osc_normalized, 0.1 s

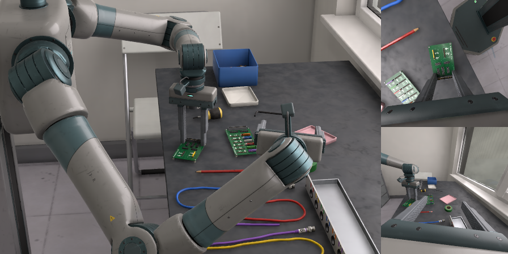R 616 -315 240, 30 92 -24, 95 -32 -5, 110. L 452 78 19, 0 0 -100, -91 42 0, 50. Camera 219 -1539 902, 12 88 -46, 99 -14 -1

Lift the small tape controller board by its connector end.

[0.000, -0.001, 0.003, 0.005, 0.005, 0.000, -0.10, 0.000, 0.000, 0.000, 0.000, 0.000, 0.000, 0.38]
